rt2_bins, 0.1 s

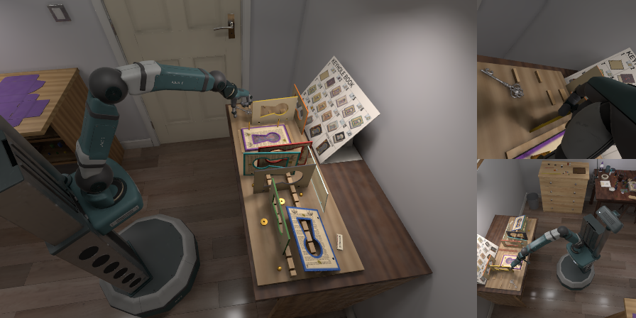R 694 -87 128, 6 -9 -99, 100 -4 6, 43, tips 15 4 125, 16 79 111, 6 43 74. Base. Camera 104 -695 811, 43 47 -77, 72 -69 -2

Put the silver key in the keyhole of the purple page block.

0 141 138 120 122 130 139 170 128 132 123 128 125 128 128 128 128 128 128 128
